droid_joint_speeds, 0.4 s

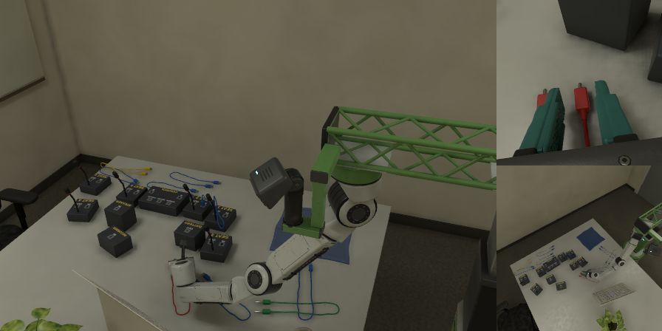R joints -29 38 57 39 -103 -44 -87, 977 -103 32, 48 -70 -53, -83 -56 0, 34. Torso joints 487. Base. Camera 183 1110 1314, 32 -79 -51, -93 -36 -3

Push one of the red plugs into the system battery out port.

[0.16, 0.02, -0.11, -0.22, -0.13, 0.01, 0.19, 0.64, 0.000, 0.000, 0.000, 0.000]
